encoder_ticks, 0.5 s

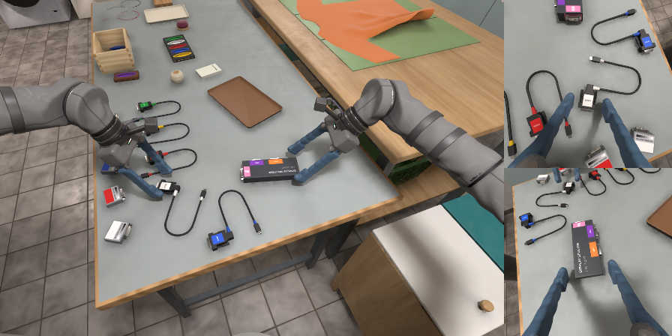R joints 55 34 -60 81 -111 89 -90, 562 -82 38, -10 62 -78, 99 15 -1, 82. L joints 92 62 -113 105 -93 66 -77, 478 267 37, -2 -37 -93, -100 6 0, 57. Camera 95 6 600, 62 5 -79, 7 -100 0
2673,2434,1369,2974,782,3064,1025,82,3093,2752,760,3240,994,2798,1172,57

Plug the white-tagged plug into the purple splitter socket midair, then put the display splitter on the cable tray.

2653,2415,1377,2968,762,3053,1031,82,3071,2740,760,3237,987,2772,1189,57
